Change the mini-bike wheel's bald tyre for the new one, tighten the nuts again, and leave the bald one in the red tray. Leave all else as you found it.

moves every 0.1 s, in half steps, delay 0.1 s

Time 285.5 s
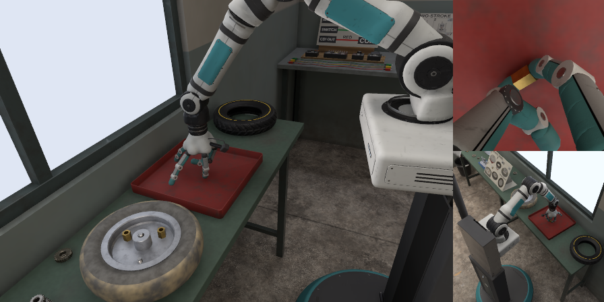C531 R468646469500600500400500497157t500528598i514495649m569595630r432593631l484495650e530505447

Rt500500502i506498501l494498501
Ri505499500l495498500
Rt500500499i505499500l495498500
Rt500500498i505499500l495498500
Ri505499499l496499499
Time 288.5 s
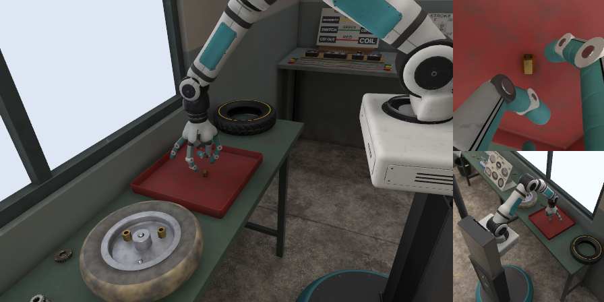C531 R470635467501600500439500579134t500517617i537488649m562586638r440583639l474492647e535497444

Rt500484519i512496501m493490506r507490505
Rt500484515i512496501m493490506r507490505
Rt500483510i512496500m493490505r508490504
Rt500483510i512496500m493490505r508490504
Rt500482509i513496499m492489504r508489503
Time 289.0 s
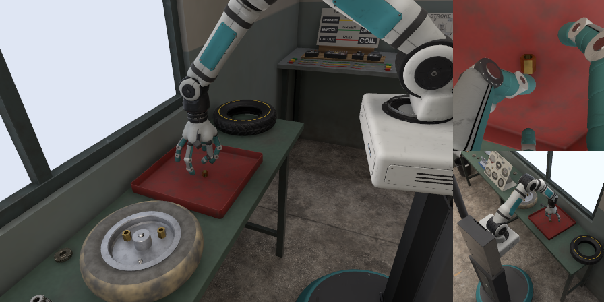C531 R470635467501600500439500579103t500494640i554482651m552571647r451568647l474492647e535497444

Rt500482508i513496499m492489504r507489503
Rt500481506i512496498m492489503r507489502
Rt500491501i508497498m502503498r500499499
Rt500493498i512496497m493490502r508489501
Rt500482503i512496497m492489502r508490501
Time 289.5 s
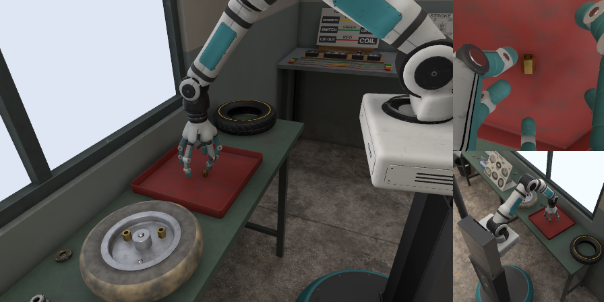C531 R470635467501600500439500579100t500470649i571477649m544560650r459556649l474492647e535497444

Rt500480503i512496496m492489501
Rt500480503i512496496m492489501r508490500
Rt500480500i512496495m492489500r508489499
Rt500480499i512496495m492489500r507489499
Rt500480498i512496494m492489499r507490498
